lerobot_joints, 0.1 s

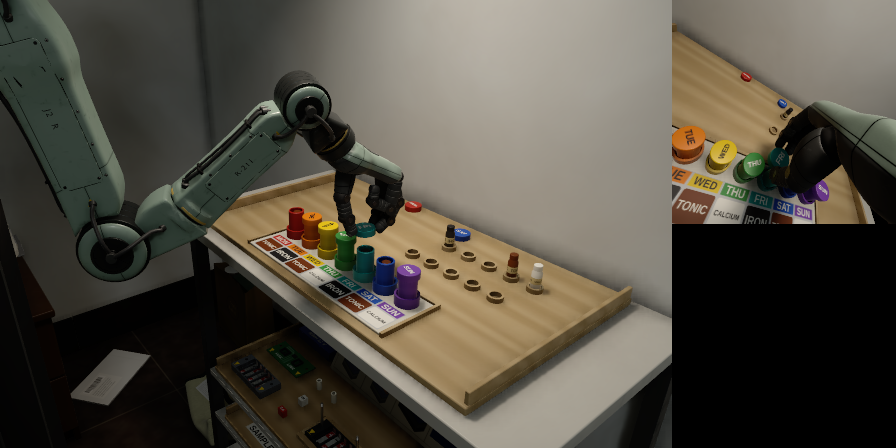R joints -12 5 126 10 -95 -12, 528 153 113, 0 1 -100, 88 48 1, 30, tips 19 29 149, 31 78 150, 8 78 150, -13 51 67. Torso joints 613. Base. Camera 485 -733 528, -1 90 -43, 100 1 0
{"j1.pos": -12.1, "j2.pos": 5.2, "j3.pos": 126.0, "j4.pos": 10.4, "j5.pos": -95.0, "j6.pos": -12.2, "grip.pos": 26, "thumb_x.pos": 19.4, "thumb_y.pos": 28.8, "thumb_z.pos": 148.6, "index_x.pos": 30.8, "index_y.pos": 78.4, "index_z.pos": 150.2, "middle_x.pos": 8.2, "middle_y.pos": 77.8, "middle_z.pos": 149.6, "ring_x.pos": -13.4, "ring_y.pos": 51.3, "ring_z.pos": 67.4, "t1.pos": 613.0, "forward.pos": 0.0, "left.pos": 0.0, "turn_left.pos": 0.0}

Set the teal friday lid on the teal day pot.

{"j1.pos": -9.3, "j2.pos": 4.4, "j3.pos": 126.0, "j4.pos": 11.6, "j5.pos": -94.9, "j6.pos": -14.6, "grip.pos": 13, "thumb_x.pos": 20.3, "thumb_y.pos": 41.1, "thumb_z.pos": 145.6, "index_x.pos": 29.8, "index_y.pos": 71.5, "index_z.pos": 148.2, "middle_x.pos": 8.0, "middle_y.pos": 72.9, "middle_z.pos": 147.8, "ring_x.pos": -13.4, "ring_y.pos": 50.6, "ring_z.pos": 67.8, "t1.pos": 613.0, "forward.pos": 0.2, "left.pos": 0.0, "turn_left.pos": 0.0}
